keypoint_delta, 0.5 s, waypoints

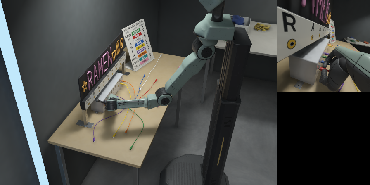R -225 1406 1776, -36 86 36, 37 -22 90, 0, tips 21 44 128, 25 67 132, 8 54 76, -14 51 68. Base. Camera 2305, 0 59 81, 100 0 0

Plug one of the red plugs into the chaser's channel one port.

R493499502501500499501500499t506519490i504481487m500500500r500500500 B500500500
